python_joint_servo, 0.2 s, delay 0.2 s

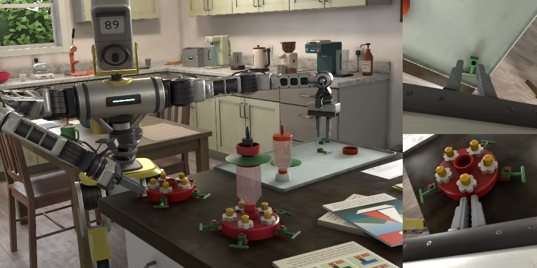R joints 107 46 -129 114 -26 14 -72, 425 -42 32, 17 81 -57, 98 -20 0, 7. L joints 91 104 -88 58 -91 92 -107, 180 739 43, 1 0 -100, -87 -49 -1, 25. Torso joints 406. Base. Camera 1742 -346 486, -91 34 -22, 36 93 -5
right.servo_j([1.866, 0.807, -2.259, 1.990, -0.455, 0.236, -1.248])
right.gripper.move(0.007)
left.servo_j([1.580, 1.823, -1.531, 1.009, -1.594, 1.604, -1.869])
left.gripper.move(0.025)
torso.move(0.406)
base.move(0.000, 0.000, 0.000)

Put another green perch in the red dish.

right.servo_j([1.868, 0.806, -2.261, 1.991, -0.457, 0.232, -1.248])
right.gripper.move(0.000)
left.servo_j([1.569, 1.846, -1.579, 1.054, -1.568, 1.561, -1.773])
